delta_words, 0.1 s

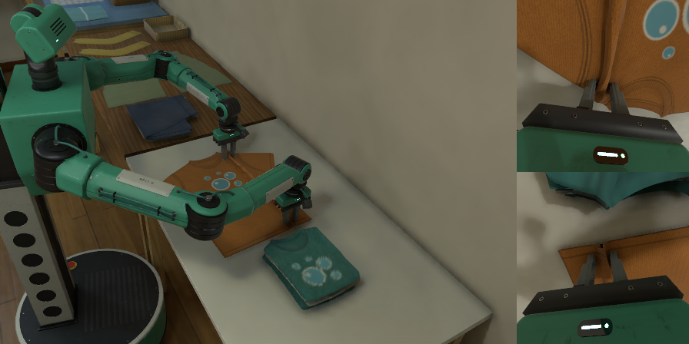R 148 1030 1076, 0 100 0, -85 0 -53, 26. L -74 1030 1428, 0 100 0, -84 0 -54, 25. Base. Camera 1045, 3 61 79, 100 -4 0

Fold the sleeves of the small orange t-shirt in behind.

R down 5 near 1 tipaway 0 L down 3 tipaway 0 close 1
